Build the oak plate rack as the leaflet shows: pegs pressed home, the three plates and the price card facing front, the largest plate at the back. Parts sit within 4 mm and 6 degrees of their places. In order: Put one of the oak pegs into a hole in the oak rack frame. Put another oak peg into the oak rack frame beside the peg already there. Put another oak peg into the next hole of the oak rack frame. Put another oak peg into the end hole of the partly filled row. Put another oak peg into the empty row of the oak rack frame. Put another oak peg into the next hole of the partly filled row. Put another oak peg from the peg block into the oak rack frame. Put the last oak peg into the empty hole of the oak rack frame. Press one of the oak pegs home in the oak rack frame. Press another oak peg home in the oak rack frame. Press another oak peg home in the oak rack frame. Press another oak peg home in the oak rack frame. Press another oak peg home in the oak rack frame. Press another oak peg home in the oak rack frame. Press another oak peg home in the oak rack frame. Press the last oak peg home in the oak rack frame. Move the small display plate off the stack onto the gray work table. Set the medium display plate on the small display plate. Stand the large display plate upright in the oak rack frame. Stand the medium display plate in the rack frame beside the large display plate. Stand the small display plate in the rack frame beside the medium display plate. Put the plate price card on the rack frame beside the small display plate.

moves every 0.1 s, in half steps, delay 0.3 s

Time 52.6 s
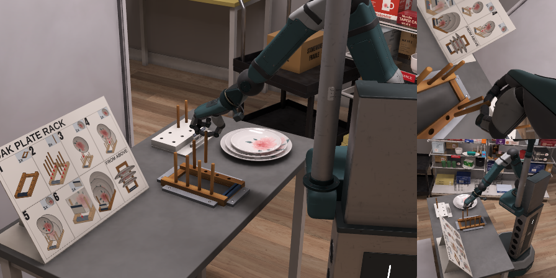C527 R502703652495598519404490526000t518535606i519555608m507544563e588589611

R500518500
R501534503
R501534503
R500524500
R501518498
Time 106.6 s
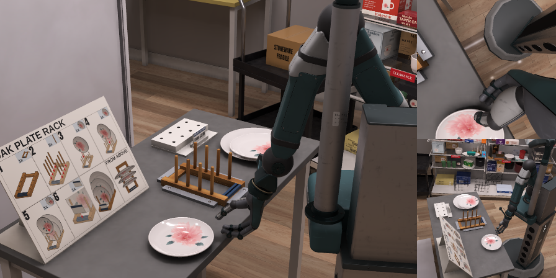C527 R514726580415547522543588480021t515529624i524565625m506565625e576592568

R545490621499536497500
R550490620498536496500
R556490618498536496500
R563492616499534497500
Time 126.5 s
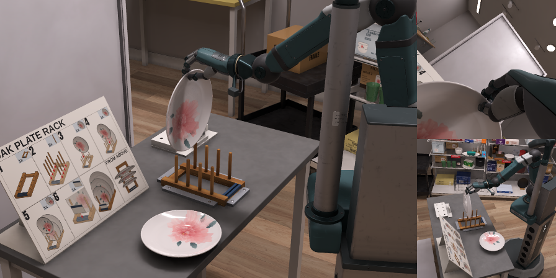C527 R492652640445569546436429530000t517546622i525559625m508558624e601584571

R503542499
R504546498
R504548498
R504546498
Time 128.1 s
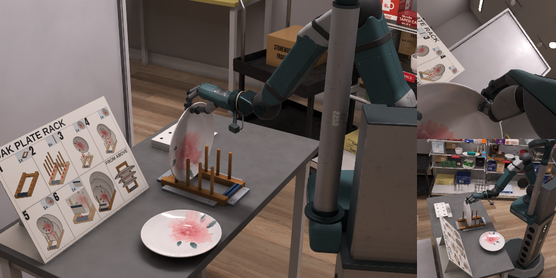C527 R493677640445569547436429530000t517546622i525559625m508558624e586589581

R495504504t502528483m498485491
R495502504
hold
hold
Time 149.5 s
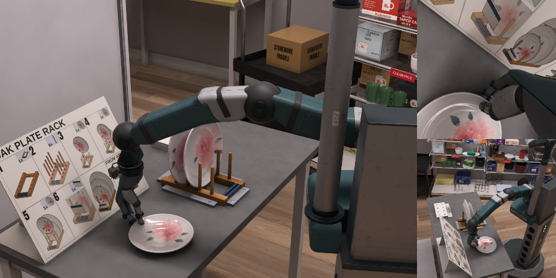C527 R459731583549577460442563552000t515550621i523561624m505563624e536642576

R519416489500498500500
R524406489501496503500
R531402497501492506500t505530482i498485494m499487494
R539400506502488508500
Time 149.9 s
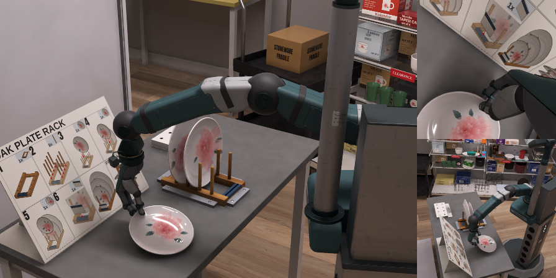C527 R461718581549578461442563551000t516548622i523561624m506561623e540631575

R545402523503482514500
R552406541506476520500
R559412556510476525500
R564420564513476530500
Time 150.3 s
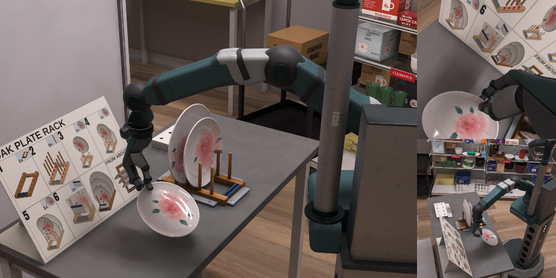C527 R469697582547581465434559547000t516548622i524560624m506561623e552612574

R567428568519480537500
R570436572523486541500
R571444573528492545500
R571454571531498547500
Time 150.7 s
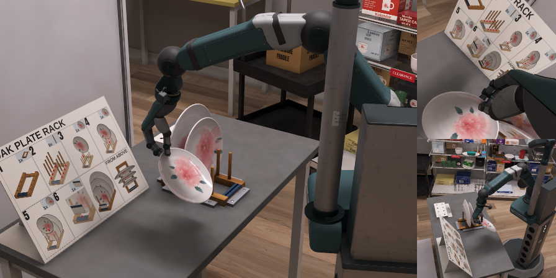C527 R481680595532593480415538538000t516548622i524560624m506561623e575593574

R569464567534504551500
R566472563534508551500
R563476561535512549500
R559480560536512548500
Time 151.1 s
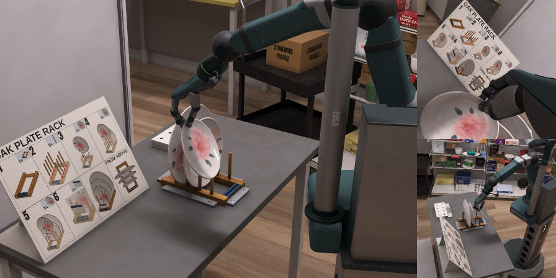C527 R495669611497600503408497538000t516548622i524560624m506561623e602583568

R550490552532512538500
R535506538523508527500
R519512522514506514500
R509506511
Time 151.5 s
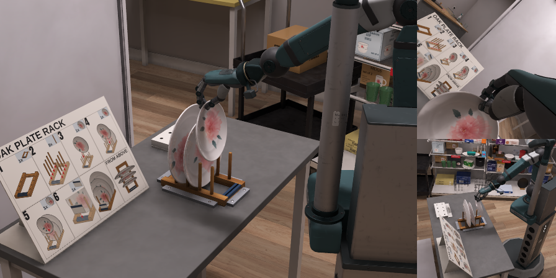C527 R506664624463588530420454539000t516548622i524560624m506561623e614582563

hold
hold
hold
R493514503i496484494m500488495
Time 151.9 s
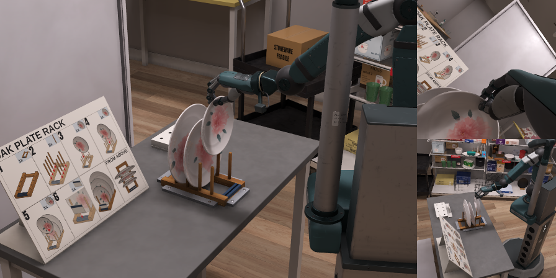C527 R510665629456581538426443537000t516548622i524561624m506561623e613582564

R487528506
R487536506
R493538503
R500538500t504528482i498482492
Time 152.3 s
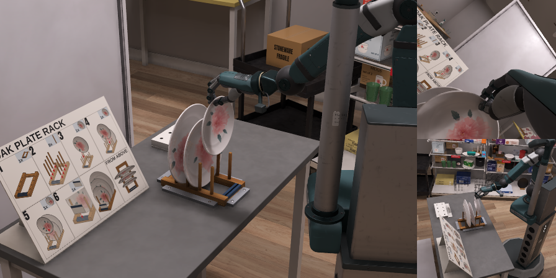C527 R509667629456582538426443537000t516549622i523561624m506561623e609582566

R503540499
R504546498500500500500
R504552498
R505554496
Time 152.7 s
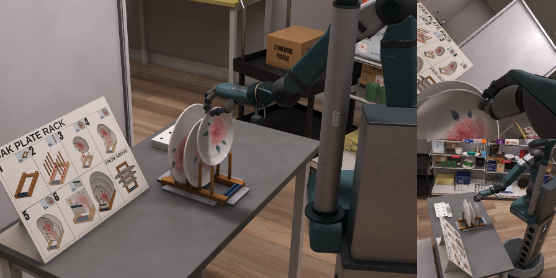C527 R508676630456582538426443537000t516549622i522562625m507561624e602583571

R505552496
R504542498
R502532501
R502526501
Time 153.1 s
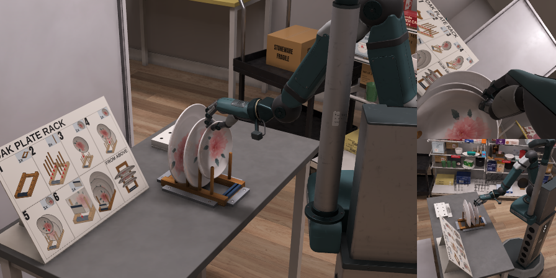C527 R509687629456581538426443536000t516549622i522561624m507561624e593586577

R500520500
R501510498
R503506499
Rt504527483i499482493m499486493
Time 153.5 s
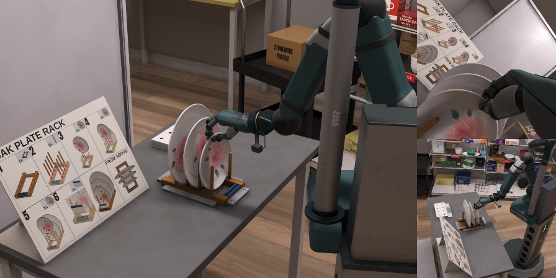C527 R509694629456581538426443536000t516549622i522561624m507561624e588589580

hold
Rt503521488i499486495m499489495
Rt500507497i498495499m499496499
Rt499499500i499501500m500501500
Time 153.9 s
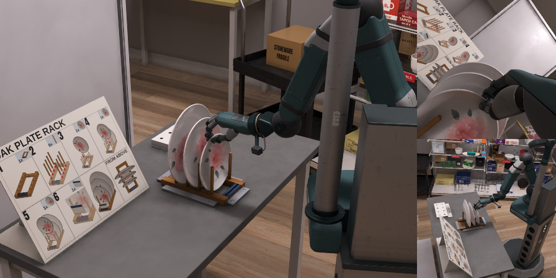C527 R509694629456581538426443536000t516550621i524562624m507562624e588589580

R501504498t500497500i499503500m500503500
R501502498t500495500i499505500m501505500
R500500500t500483501i499507500m500506500
R503496499t499482502m500506501
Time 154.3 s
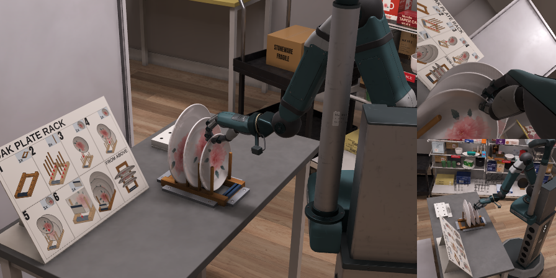C527 R509695629456581538426443536001t516548622i524564625m507564624e588589580

R504488498t499486502i501501500m500500501
R507482497498500499500t499493502i501495501m500496501
R511472495496500495500t500497501
R512462496494500491500i500496500
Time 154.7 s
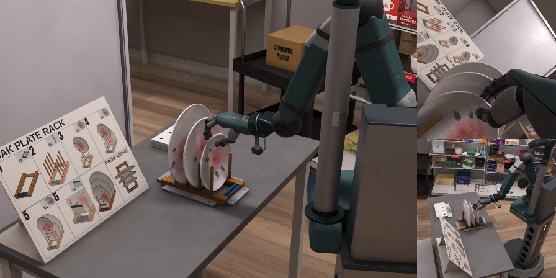C527 R509694629456582538426443536024t515532623i523570625m507570625e589588579

R509456511494502487500
R504452534493504481500
R498446561489508473500
R495440583486510467500
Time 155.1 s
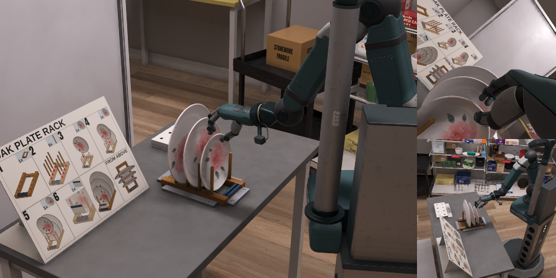C527 R511686629462585536423449539021t515529624i524565625m507566625e598584573

R490446602483510465500
R482464615481508463500
R474492622480508465500
R471516624482506469500
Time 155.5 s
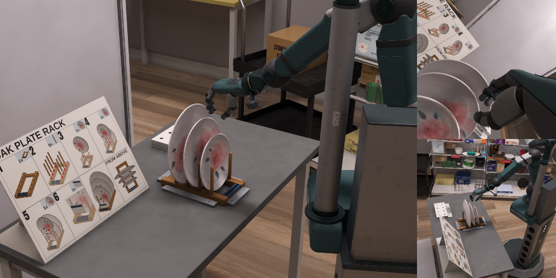C527 R511675646485595528417473548021t515529624i524565625m507565625e601584574

R472538618485504476500
R472558611485504478500
R473574602488502482500
R474584593490502486500
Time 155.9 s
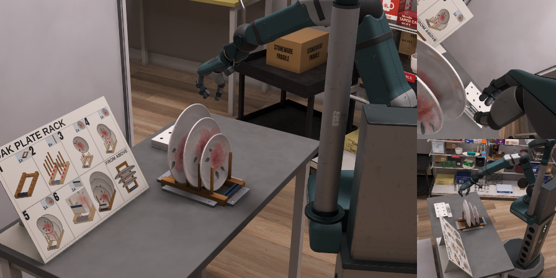C527 R505677671509599514416500554021t515529624i524565625m507565625e585594593

R476588587491502489500
R477592583492502490500
R478592574492502490500
R482584560493500493500
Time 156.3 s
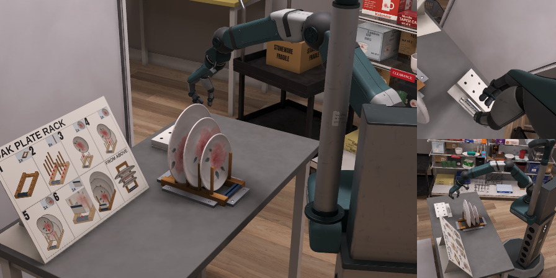C527 R500694691522597504418516555021t515529624i524565625m507565625e571616613

R489568536498500496500
R495550516
R498524506
hold
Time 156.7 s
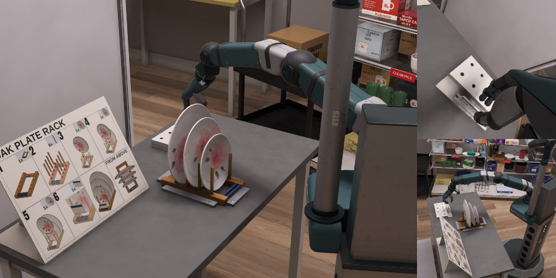C527 R496713704528596498420525554021t515529624i524565625m507565625e563644625

hold
hold
R500512500
R500524500
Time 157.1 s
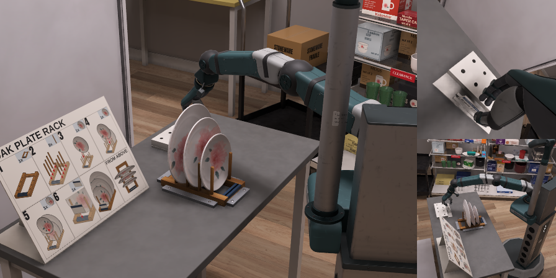C527 R496716704528596499420524554021t515529624i524565625m507565625e563646625

R500530500
R500526500
R500520500
R500512500
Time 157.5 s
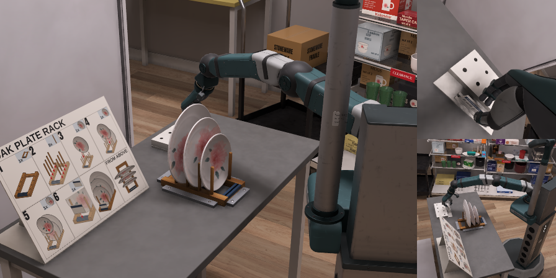C527 R496721704528596499420524554021t515529624i524565625m507565625e563648625

R500506500
hold
hold
hold
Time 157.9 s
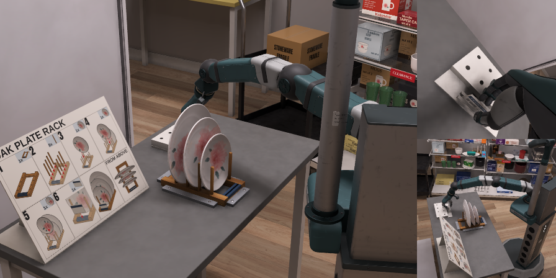C527 R496724705528596499419524554021t515529624i524565625m507565625e562649626

Rt500504500i500496500m500495500
hold
Rt500504500i500496500m500494500
Rt500504500i500496500m500494500
Rt500504500i500496500m500494500
Rt500504500i500496500m500494500
